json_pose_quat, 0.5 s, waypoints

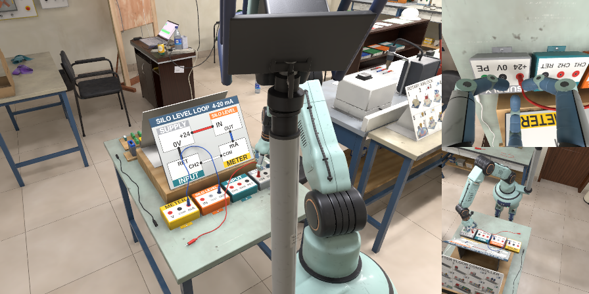R 479 -173 95, 5 8 -100, 51 86 10, 25, tips 0 -20 133, 18 10 133, -18 10 133. Base. Camera -372 534 907, 73 -42 -54, -52 -86 -2
{"arm": {"position": [0.479, -0.173, 0.095], "rotation": [0.012, 0.263, 0.964, 0.047], "gripper": 0.025, "thumb": [0.000, -0.020, 0.133], "index": [0.018, 0.010, 0.133], "middle": [-0.018, 0.010, 0.133]}, "base": [0.000, 0.000, 0.000]}

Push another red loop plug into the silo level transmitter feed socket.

{"arm": {"position": [0.453, -0.205, 0.174], "rotation": [0.024, 0.263, 0.958, 0.112], "gripper": 0.023, "thumb": [0.000, -0.019, 0.133], "index": [0.017, 0.009, 0.132], "middle": [-0.017, 0.010, 0.133]}}
